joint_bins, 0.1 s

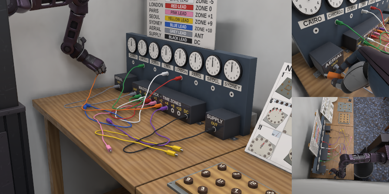R joints -15 102 -46 103 46 -67 -145, 194 -625 101, 32 -58 -75, -92 -38 -10, 2, tips 13 28 104, 14 48 105, 5 37 55, -8 34 49, -18 33 45. Torso joints 721. Base. Camera -1214 194 492, 76 -58 -31, -61 -79 0

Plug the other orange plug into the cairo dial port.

139 140 117 127 146 139 125 0 128 128 128 129 127 128 128 128 128 128 128 128 128 128 128 128 128 128 128
